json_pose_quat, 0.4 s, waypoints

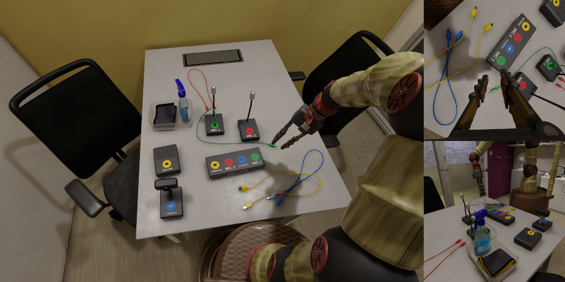R 483 -61 163, -6 35 -93, 56 79 26, 29. Base. Head 3 58. Camera 45 194 857, 53 3 -85, 5 -100 0
{"arm": {"position": [0.483, -0.061, 0.163], "rotation": [0.080, -0.283, -0.942, -0.163], "gripper": 0.029}, "base": [0.000, 0.000, 0.000], "head": [0.054, 1.013]}

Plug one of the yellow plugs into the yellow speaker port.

{"arm": {"position": [0.443, -0.044, 0.174], "rotation": [0.046, -0.039, -0.985, -0.160]}, "head": [0.051, 1.013]}
